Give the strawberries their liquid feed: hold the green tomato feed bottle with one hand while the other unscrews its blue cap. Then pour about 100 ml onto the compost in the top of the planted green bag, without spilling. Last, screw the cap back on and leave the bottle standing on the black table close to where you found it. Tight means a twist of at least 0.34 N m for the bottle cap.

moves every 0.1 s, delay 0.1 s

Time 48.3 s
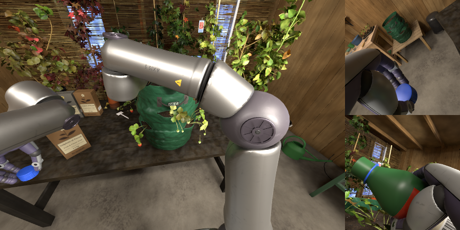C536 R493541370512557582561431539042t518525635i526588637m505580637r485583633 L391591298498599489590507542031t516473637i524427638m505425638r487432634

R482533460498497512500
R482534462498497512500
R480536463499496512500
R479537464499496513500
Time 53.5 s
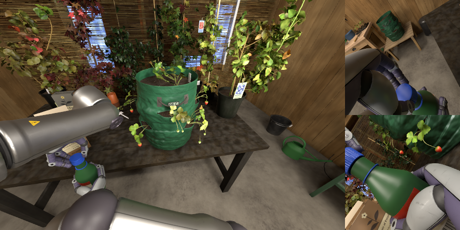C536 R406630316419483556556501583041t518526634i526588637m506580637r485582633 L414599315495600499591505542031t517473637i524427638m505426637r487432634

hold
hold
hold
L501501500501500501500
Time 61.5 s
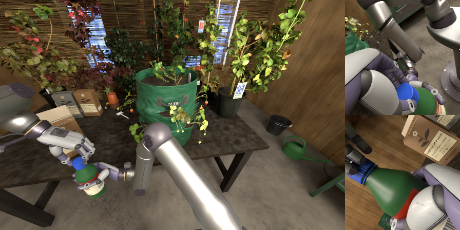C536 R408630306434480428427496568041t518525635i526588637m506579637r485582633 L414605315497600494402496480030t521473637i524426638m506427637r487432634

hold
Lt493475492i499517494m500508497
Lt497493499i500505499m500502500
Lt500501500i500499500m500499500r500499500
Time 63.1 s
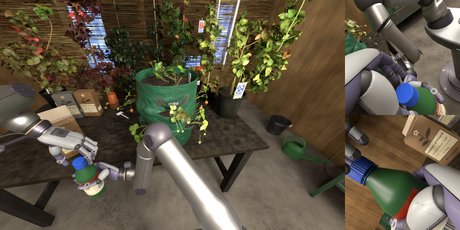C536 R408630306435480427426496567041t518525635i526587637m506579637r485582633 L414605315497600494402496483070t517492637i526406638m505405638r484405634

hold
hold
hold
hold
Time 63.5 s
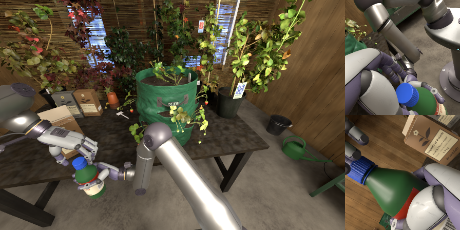C536 R408630306435480427426496567041t518525635i526587637m506579637r485582633 L414605315497600494402496483070t517492637i526406638m506405638r484405634

hold
L500499500
L500494500
L500488500
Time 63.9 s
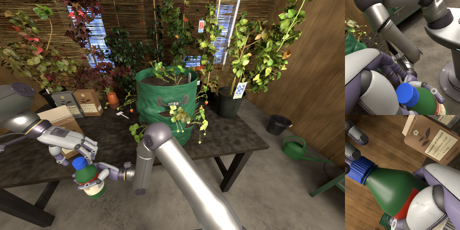C536 R408630306435480427426496567041t518525635i526587637m506579637r485582633 L414605315497600494402496483070t517492637i526406638m506405638r484405634

L500479499
L498474496
R500499502501501499500 L492475488
R500499505502503499500 L486480479
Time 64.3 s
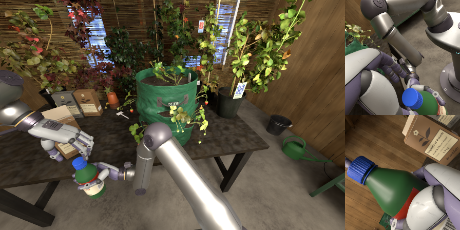C536 R408630306435480427426496567041t518525635i526587637m505579637r485582633 L413596313497600494402496483070t517492637i526406638m505405638r484405634

R500497511502507499500 L482483472
R499496518502511498500 L482487470
R498494525502516498500 L485491476
R498493531502521498500 L491494484
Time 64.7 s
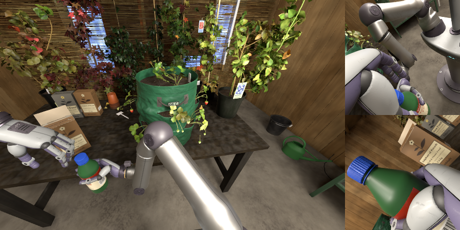C536 R407628314423484438438495579041t518525635i526587637m505579637r485582633 L406589301497600494402496483070t517492637i526406638m505405638r484405634

R498493533501523499500 L496497493499500500500
R498493534501524500500
R498495534500524500500
R499497533500524499500
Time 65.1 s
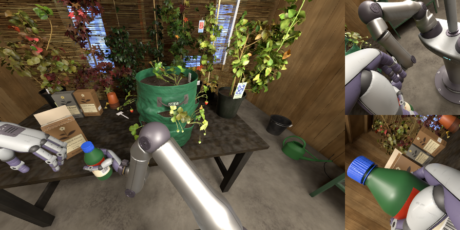C536 R405626328408484464464494593041t518525635i526587637m506579637r485582633 L405588299497600493402496483070t517492637i526406638m506405638r484405634

R500499533500523499500
R500500533500524500500t505532492r500494498
R500501533500525500500
R500501532500525500500
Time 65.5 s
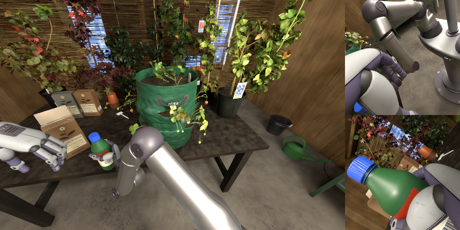C536 R405626346401484502503495600041t518525635i526587637m506579637r485581633 L405588299497600493402496483070t517492637i526406638m506405638r484405634

R500501532500524500500
R499502531500525499500
R499502531500525499500
R498502529500524500500
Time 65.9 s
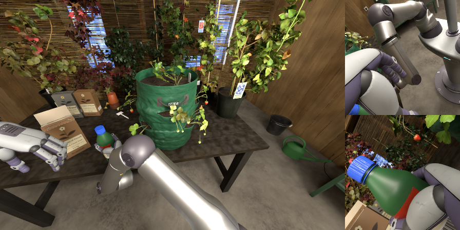C536 R405626361408484537538494592041t519525635i526588637m506579637r486581633 L405588299497600493402496483070t517492637i526406638m506405638r484405634

R498502526500521500500
R498501521500518500500
R499500515500513499500
R499499509500508499500
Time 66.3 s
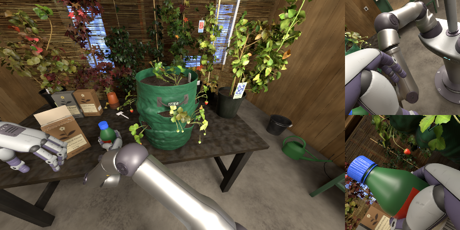C536 R406627371422484560561495579041t519525635i526588637m506579637r486581633 L405588299497600493402496483070t517492637i526406638m505405638r484405634

hold
hold
R500500500499500500500
R500503500
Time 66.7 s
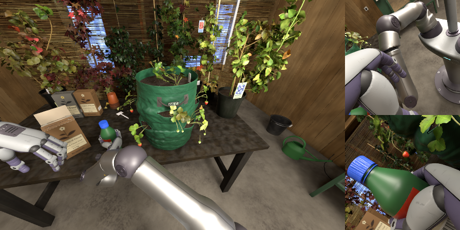C536 R406627372423484562563494577041t519525635i526587637m506579637r486581633 L405588299497600493402496483070t517492637i526406638m506405638r484405634

R500506500
R501510501
R501511501499500501500
R500510500
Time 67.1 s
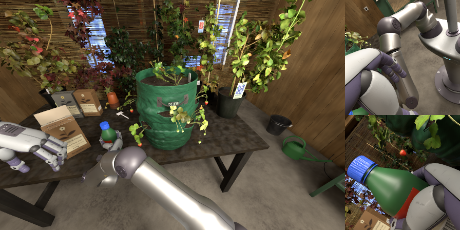C536 R406630373423484562564495577041t519525635i526588637m506579637r486581633 L405588299497600493402496483070t517492637i526406638m506405638r484405634

R500507500t503532491r500495499
R500505500
R500503500
hold
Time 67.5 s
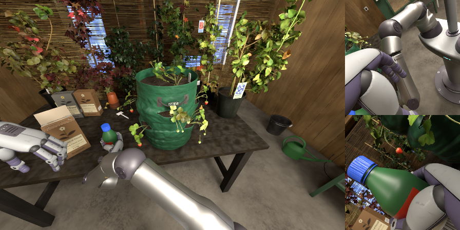C536 R406633372424484562564496577041t519525635i526587637m506579637r485581633 L405588299497600493402496483070t517492637i526406638m505405638r484405634

hold
R500500500
hold
hold
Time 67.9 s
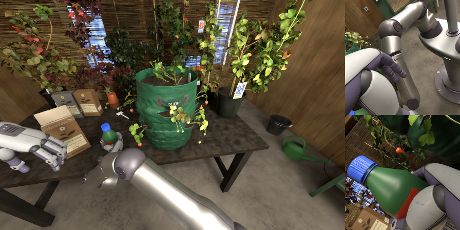C536 R406633373423484562564496577041t519525635i526588637m505579637r485581633 L405588299497600493402496483070t517492637i526406638m506405638r484405634

hold
hold
hold
hold
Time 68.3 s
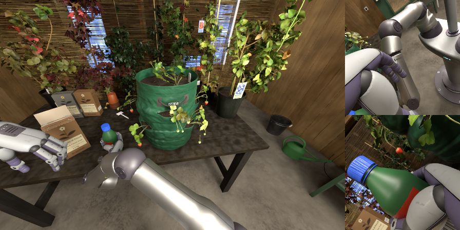C536 R406633372423484562564496577041t519525635i526588637m505579637r485581633 L405588299497600493402496483070t517492637i526406638m506405638r484405634

hold
Rt501522495i499486499m500494498r500497499
Rt500507499i500496500m500498500r500499500
Rt500499500i500501500m500501500r500501500
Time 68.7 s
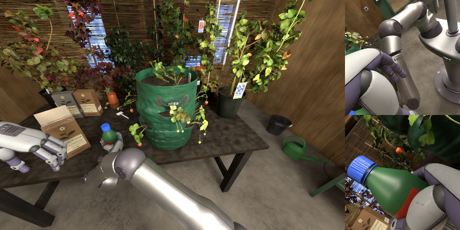C536 R406633372423484562564496577043t518524635i526588637m506579637r485581633 L405588299497600493402496483070t517492637i526406638m505405638r484405634

Ri500501500m500502500r500501500
Rt501500500i500501500m500502500r500502500
Rt500499500i500502500m500502500r500502500
Rt500494501i500505501m500509500r499508500
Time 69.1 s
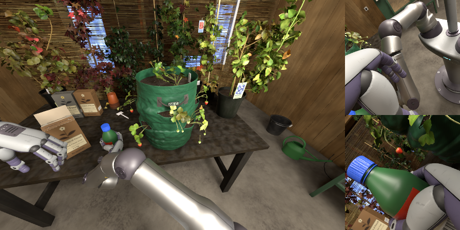C536 R406633372423484562564496577048t519521635i526591637m506582637r485584633 L405588299497600493402496483070t517492637i526406638m505405638r484405634

Rt499484501i501512501m500515500r499513501
Rt498476501i502519500m500519500r498517501
Rt498478501i502523498m500519500r498518501
Rt499484500i501515498m500518500r498518500
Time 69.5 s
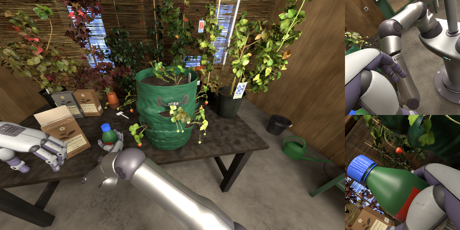C536 R406633372423484562564496577083t517503637i528607638m505599638r484599634 L405588299497600493402496483070t517492637i526406638m506405638r484405634

Rt500489499i500505500m500514500r499511500
Rr499508500
Ri500497501
Rr500503500
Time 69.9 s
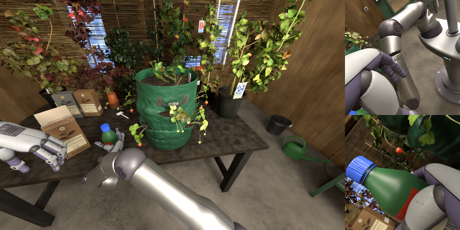C536 R406633373423484562564496577105t517488636i529616637m506615638r482615634 L405588299497600493402496483070t517492637i526406638m506405638r484405634

hold
hold
hold
hold
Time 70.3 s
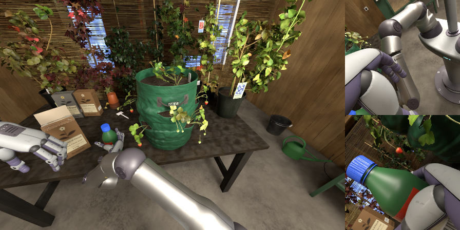C536 R406633372423484562564496577105t517488636i528615637m505616638r482616634 L405588299497600493402496483070t517492637i526406638m505405638r484405634

hold
hold
hold
Ri500499500
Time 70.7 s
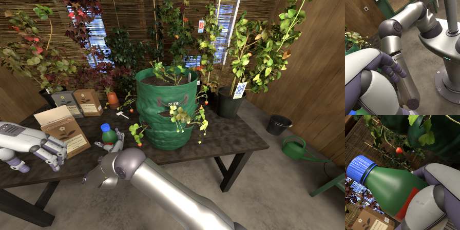C536 R406633372423484562564496577105t517488636i528615637m506616638r482616634 L405588299497600493402496483070t517492637i526406638m505405638r484405634

Ri500497500
Ri500496501
Ri500499501
Ri500502500
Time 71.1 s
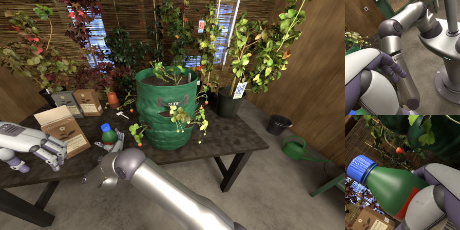C536 R406633372423484562564496577105t517488636i528612638m506616638r482616634 L405588299497600493402496483070t517492637i526406638m505405638r484405634

R501501500i500503499
R502502499i500502499
R504502496
R507501493
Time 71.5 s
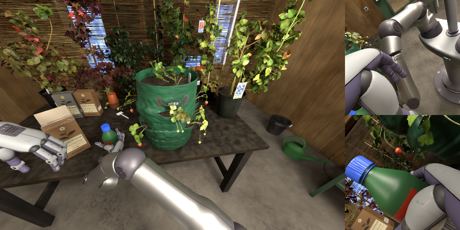C536 R406634372423484562563496577105t517488636i528615637m506616638r482616634 L405588299497600493402496483070t517492637i526406638m506405638r484405634

R512500490
R517499486
R522498481
R526496478
